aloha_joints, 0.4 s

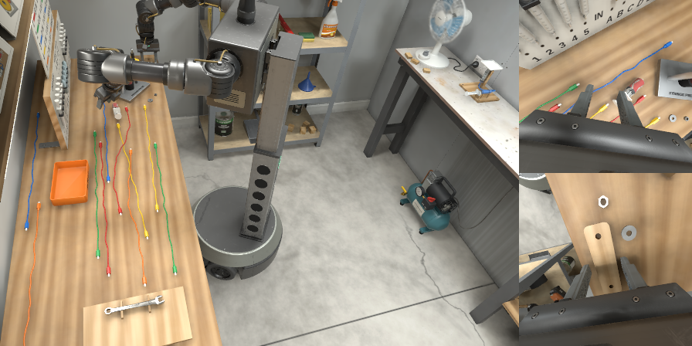R joints 85 28 -125 54 -56 17 3, 625 -383 878, 0 0 -100, 87 50 0, 54. L joints 94 20 -117 100 -51 -25 -28, 600 118 973, 45 -12 -88, -26 -97 0, 43. Torso joints 836. Base. Camera -222 1304 2050, 7 -68 -73, -97 -22 12
[1.646, 0.341, -2.043, 1.750, -0.892, -0.442, -0.490, 0.39, 1.487, 0.484, -2.174, 0.947, -0.986, 0.292, 0.055, 0.49, 0.836, 0.000, 0.000, 0.000]

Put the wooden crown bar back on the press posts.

[1.646, 0.341, -2.043, 1.750, -0.892, -0.443, -0.490, 0.39, 1.453, 0.471, -2.174, 0.910, -0.962, 0.290, 0.051, 0.49, 0.836, 0.000, 0.000, 0.000]
